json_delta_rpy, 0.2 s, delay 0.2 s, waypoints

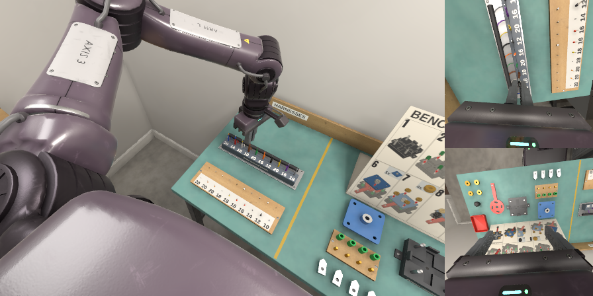R 482 -353 322, 0 0 -100, 0 100 0, 110. L 512 212 104, 0 0 -100, -97 24 0, 6. Base. Head 35 54. Camera 116 41 641, 47 33 -81, 57 -82 0

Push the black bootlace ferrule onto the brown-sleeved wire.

{"right": {"position": {"x": -0.1, "y": -0.3, "z": -0.4}, "rotation": {"roll": 0.0, "pitch": -0.1, "yaw": 0.0}}, "left": {"position": {"x": 0.5, "y": 0.2, "z": 0.3}, "rotation": {"roll": -0.1, "pitch": 0.1, "yaw": -0.7}, "grip": 0.00}, "base": {"forward": 0.1, "left": 0.0, "turn_left": 0.0}, "head": {"pan": -0.1, "tilt": 0.0}}
